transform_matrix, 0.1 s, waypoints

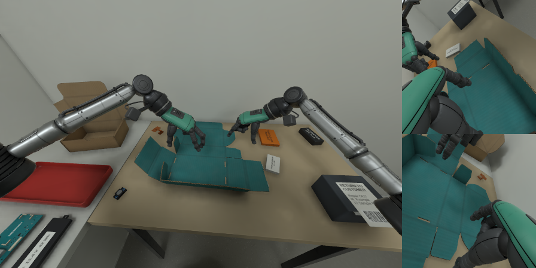R 599 -95 94, 2 12 -99, 21 97 12, 60, tips 15 -4 124, 15 99 126, 7 44 75, -10 40 66, -22 39 60. L 498 114 129, 0 2 -100, 1 100 2, 91, tips 15 7 124, 23 -96 127, 6 -102 125, -10 -40 66, -22 -39 59. Base. Head 7 29. Camera 173 11 452, 77 11 -63, 12 -99 -2
right matrix: -0.977 0.212 0.022 0.599 0.213 0.970 0.121 -0.095 0.004 0.123 -0.992 0.094; gripper: 0.060; thumb: 0.015 -0.004 0.124; index: 0.015 0.099 0.126; middle: 0.007 0.044 0.075; ring: -0.010 0.040 0.066; little: -0.022 0.039 0.060
left matrix: -1.000 0.010 -0.001 0.498 0.010 1.000 0.015 0.114 0.001 0.015 -1.000 0.129; gripper: 0.091; thumb: 0.015 0.007 0.124; index: 0.023 -0.096 0.127; middle: 0.006 -0.102 0.125; ring: -0.010 -0.040 0.066; little: -0.022 -0.039 0.059
base: 0.000 0.000 0.000
head: 0.122 0.498

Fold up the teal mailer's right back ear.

right matrix: -0.977 0.211 0.024 0.599 0.212 0.970 0.120 -0.096 0.002 0.122 -0.992 0.078; gripper: 0.046; thumb: 0.015 0.004 0.124; index: 0.015 0.083 0.114; middle: 0.007 0.044 0.074; ring: -0.010 0.041 0.066; little: -0.022 0.040 0.060
left matrix: -1.000 0.009 -0.001 0.495 0.009 1.000 0.010 0.099 0.001 0.010 -1.000 0.116; gripper: 0.086; thumb: 0.015 0.005 0.125; index: 0.024 -0.102 0.125; middle: 0.006 -0.100 0.126; ring: -0.010 -0.041 0.065; little: -0.021 -0.039 0.058
base: 0.000 0.000 0.001
head: 0.125 0.498
